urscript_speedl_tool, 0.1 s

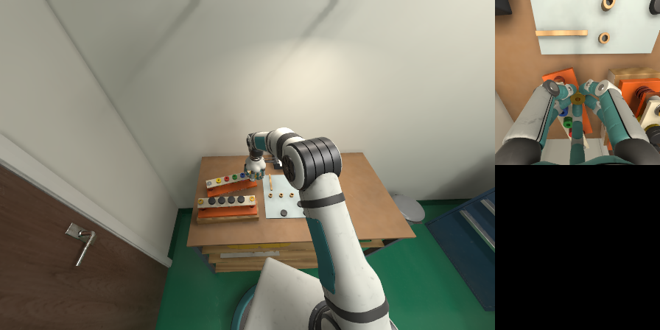R 41 765 572, 1 100 0, -80 1 -60, 21, tips 0 -17 146, 17 -5 146, 11 16 146, -12 16 146, -17 -6 146. Base. Camera 1738, 0 76 65, 100 0 0

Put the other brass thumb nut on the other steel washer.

speedl(in_tool([-0.158, 0.181, 0.001, -0.01, -0.01, -1.31]), a=5)
rq_move(245)
set_thumb([0.000, 0.000, 0.000])
set_index([0.000, 0.000, 0.000])
set_middle([0.000, 0.000, 0.000])
set_ring([0.000, 0.000, 0.000])
set_little([0.000, 0.000, 0.000])
set_base([0.000, 0.000, 0.00])
